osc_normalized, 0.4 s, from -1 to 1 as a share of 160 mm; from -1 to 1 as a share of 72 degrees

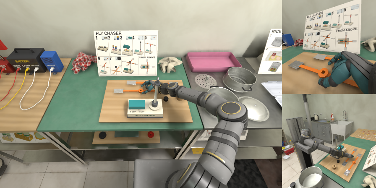R 606 153 35, -6 80 -60, 100 7 0, 31, tips 13 9 104, 13 69 105, 5 37 62. Base. Head 1 50. Camera 17 159 698, 64 1 -77, 1 -100 0

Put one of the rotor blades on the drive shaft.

[-0.004, 0.030, -0.029, 0.000, 0.000, 0.000, 0.22, 0.000, 0.000, 0.000, 0.000, 0.000, 0.000, 0.000, 0.000, 0.000, 0.000, 0.000, 0.000, 0.000, 0.000]
